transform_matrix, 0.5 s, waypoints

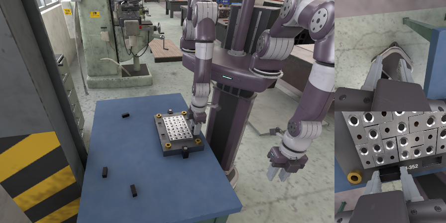R 271 22 60, -5 -5 -100, -57 -82 7, 39. L 305 397 87, 0 0 -100, 64 -77 0, 31. Base. Camera 874 395 649, -60 -55 -58, -69 73 2
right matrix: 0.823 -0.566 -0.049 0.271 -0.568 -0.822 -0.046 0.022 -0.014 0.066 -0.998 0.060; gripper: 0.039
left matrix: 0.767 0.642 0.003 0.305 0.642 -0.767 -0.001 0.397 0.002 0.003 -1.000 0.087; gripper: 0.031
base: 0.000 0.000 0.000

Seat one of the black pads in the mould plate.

right matrix: 0.823 -0.566 -0.048 0.274 -0.568 -0.822 -0.045 0.022 -0.014 0.064 -0.998 0.057; gripper: 0.000
